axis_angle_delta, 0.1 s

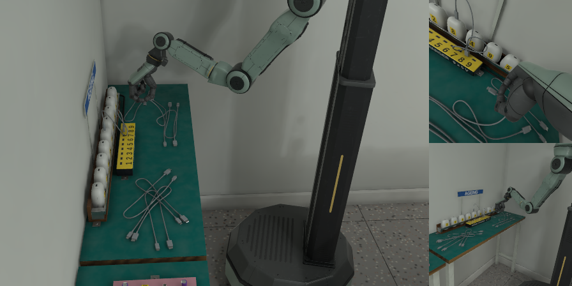R 675 -45 67, -19 9 -98, 94 30 -16, 0, tips 22 47 129, 25 63 131, 8 54 76, -13 51 67. Base. Camera 143 1732 1114, 11 -82 -56, -99 -16 4

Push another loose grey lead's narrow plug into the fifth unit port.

position: 0.8 0.6 0.5; rotation: -0.06 -0.50 0.87 14.1; thumb: 0.2 0.9 -0.5; index: 0.2 -0.8 -0.5; middle: 0.0 0.0 0.0; ring: 0.0 0.0 0.0
base: 0.0 0.0 0.0
